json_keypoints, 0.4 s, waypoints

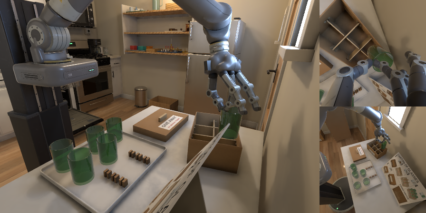R 758 22 215, 21 -20 -96, 71 -64 29, 0, tips 0 -12 175, 30 95 176, 0 8 178, -30 94 176. Base. Camera 729 -565 421, -30 88 -36, 94 33 1
{"arm": {"points": [732.5, 46.0, 329.6, 751.0, 28.9, 211.8, 765.2, 16.0, 217.6], "thumb": [0.0, -11.9, 175.1], "index": [30.3, 95.4, 176.2], "middle": [0.0, 8.2, 177.5], "ring": [-30.3, 94.2, 176.3]}, "base": [0.0, 0.0, 0.000]}

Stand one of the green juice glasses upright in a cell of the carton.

{"arm": {"points": [730.6, 47.0, 279.9, 750.0, 29.1, 162.4, 764.4, 16.7, 168.4], "thumb": [0.0, 8.3, 165.4], "index": [30.3, 95.2, 176.3], "middle": [0.0, -20.9, 160.6], "ring": [-30.3, 94.2, 176.8]}, "base": [0.1, 0.0, 0.000]}
